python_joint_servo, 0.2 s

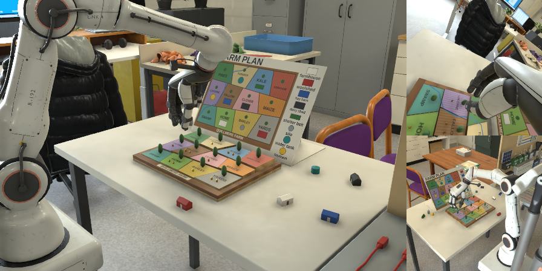R joints 14 12 97 13 93 -127, 562 24 896, -4 6 -100, 25 97 4, 18, tips 21 47 177, 34 86 178, 9 86 178, -14 57 93, -30 55 84. Torso joints 315. Base. Camera -195 -837 1284, 66 67 -35, 71 -70 -1
arm.servo_j([0.245, 0.205, 1.689, 0.229, 1.618, -2.225])
arm.gripper.move(0.018)
arm.move_thumb(0.021, 0.047, 0.177)
arm.move_index(0.034, 0.086, 0.178)
arm.move_middle(0.009, 0.086, 0.178)
arm.move_ring(-0.014, 0.057, 0.093)
arm.move_little(-0.030, 0.055, 0.084)
torso.move(0.315)
base.move(0.000, 0.000, 0.000)

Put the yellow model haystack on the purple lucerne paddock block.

arm.servo_j([0.246, 0.201, 1.667, 0.211, 1.647, -2.218])
arm.gripper.move(0.019)
arm.move_thumb(0.021, 0.046, 0.177)
arm.move_little(-0.030, 0.055, 0.085)
